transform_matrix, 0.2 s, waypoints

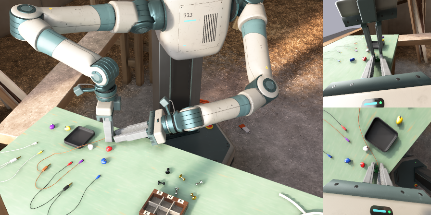R 436 -459 15, -1 -2 -100, -94 34 0, 20. L 448 -431 16, -33 -89 -32, -94 35 -1, 20. Camera 1358 -577 830, -76 25 -61, 31 95 0
right matrix: -0.336 -0.942 -0.013 0.436 -0.941 0.337 -0.025 -0.459 0.028 0.004 -1.000 0.015; gripper: 0.020
left matrix: -0.116 -0.938 -0.326 0.448 -0.298 0.346 -0.890 -0.431 0.948 -0.006 -0.319 0.016; gripper: 0.020

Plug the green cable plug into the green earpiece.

right matrix: -0.336 -0.942 -0.014 0.436 -0.941 0.336 -0.022 -0.460 0.026 0.006 -1.000 0.020; gripper: 0.024
left matrix: -0.115 -0.938 -0.327 0.449 -0.298 0.346 -0.889 -0.429 0.948 -0.004 -0.320 0.015; gripper: 0.038
